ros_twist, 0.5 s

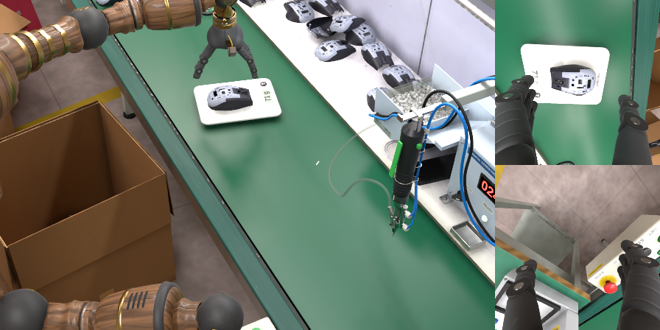R 692 -57 83, 0 0 -100, 0 100 0, 126, tips 0 -75 145, 23 74 147, 0 74 147, -23 74 147. L 386 812 129, 0 0 -100, -88 -47 0, 126, tips 0 76 145, 23 -74 146, 0 -74 147, -23 -74 147. Camera 972 -755 1353, -23 69 -68, 95 32 0

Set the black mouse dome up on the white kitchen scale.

right_twist: {linear: {x: -0.003, y: -0.003, z: 0.001}, angular: {x: 0.00, y: 0.00, z: -0.01}}
right_gripper: {position: 0.126}
right_thumb: {thumb_x: 0.000, thumb_y: 0.000, thumb_z: 0.000}
right_index: {index_x: 0.000, index_y: 0.000, index_z: 0.000}
right_middle: {middle_x: 0.000, middle_y: 0.000, middle_z: 0.000}
right_ring: {ring_x: 0.000, ring_y: 0.000, ring_z: 0.000}
left_twist: {linear: {x: 0.003, y: -0.002, z: 0.000}, angular: {x: 0.00, y: 0.00, z: 0.00}}
left_gripper: {position: 0.126}
left_thumb: {thumb_x: 0.000, thumb_y: 0.000, thumb_z: 0.000}
left_index: {index_x: 0.000, index_y: 0.000, index_z: 0.000}
left_middle: {middle_x: 0.000, middle_y: 0.000, middle_z: 0.000}
left_ring: {ring_x: 0.000, ring_y: 0.000, ring_z: 0.000}
